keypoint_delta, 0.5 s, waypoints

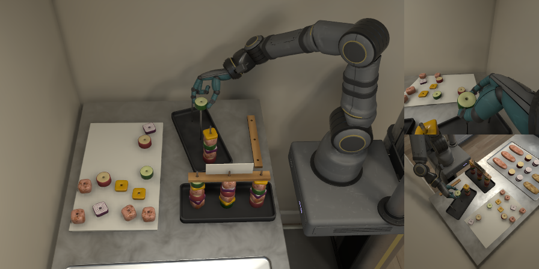R 6 887 912, -31 73 -61, -90 -1 44, 21, tips 13 16 104, 13 61 105, 5 38 54. Base. Camera 1055, 1 75 66, 100 -1 0

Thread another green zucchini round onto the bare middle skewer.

R500506501486500506513500493t500507499i501494499m500500500 B500500500
